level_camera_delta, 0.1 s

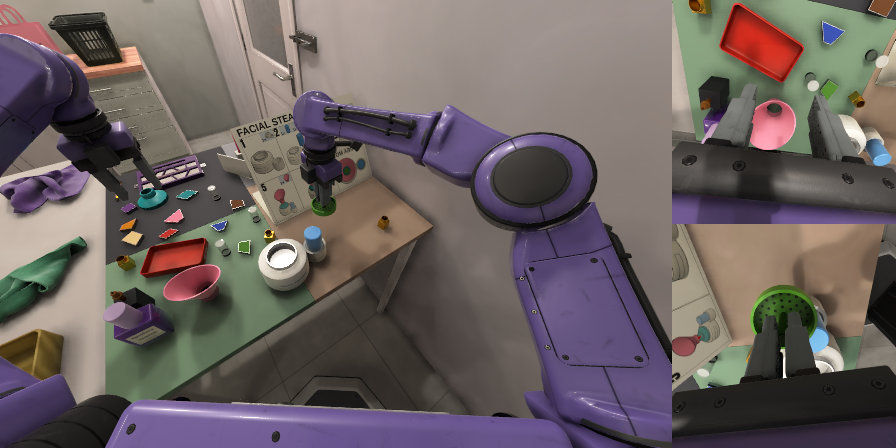R -33 401 424, 1 100 0, 62 0 -78, 10. L -422 317 369, 1 100 0, 84 0 55, 52. Base. Camera 568, 0 77 64, 100 0 0

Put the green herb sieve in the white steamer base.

R463500460500441500497 L500500500
